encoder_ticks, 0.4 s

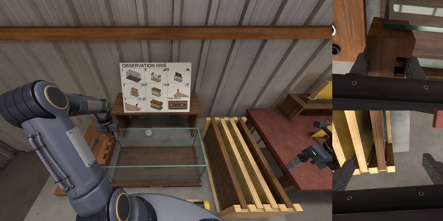R joints 21 6 -8 95 -18 69 -39, 361 -451 401, 0 0 -100, 24 -97 0, 110. L joints 23 25 -8 100 -20 55 -3, 379 420 256, -14 -3 -99, 24 -97 0, 47. Torso joints 573. Base. Camera 52 19 890, 69 16 -70, 23 -97 0
2289,2118,1952,3132,1845,2837,1609,110,2306,2337,1955,3181,1819,2675,2014,47,573,0,0,2048

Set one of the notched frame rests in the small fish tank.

2289,2118,1952,3132,1845,2837,1609,110,2306,2335,1955,3185,1818,2670,2015,70,573,0,0,2048
